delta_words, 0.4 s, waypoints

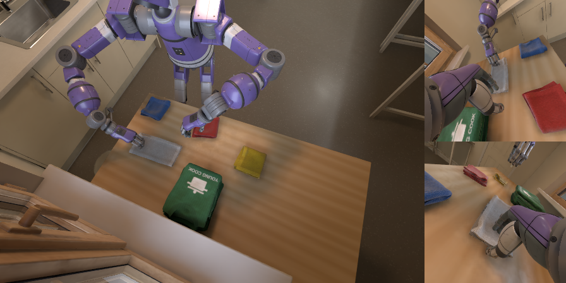R -468 977 490, 11 99 -4, 93 -12 -35, 45, tips 16 17 124, 21 77 125, 4 76 125, -12 77 122. L -144 827 461, 0 100 0, 100 0 2, 35, tips 15 -22 124, 21 -71 126, 4 -72 125, -12 -72 122. Base. Camera 1816, -7 90 44, 100 8 0

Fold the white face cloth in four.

R right 4 down 3 near 1 tipnear 1 tipright 2 close 15t500507500i500492500m500492500r500492500 L right 0 open 1t500500500i500500500m500500500r499501501 B500500500
